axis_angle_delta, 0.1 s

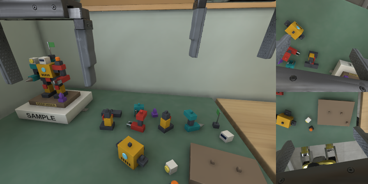R 380 -135 292, 0 0 -100, 0 -100 0, 110. L 306 150 264, 0 0 -100, 0 100 0, 110. Base. Head 4 26. Camera 132 7 326, 90 7 -44, 7 -100 0

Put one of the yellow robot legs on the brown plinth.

right position: 0.0 0.0 0.0; rotation: -0.97 0.22 0.13 0.1
left position: 0.0 0.0 0.0; rotation: -0.67 -0.74 0.11 0.1
base: 0.0 0.0 -5.9
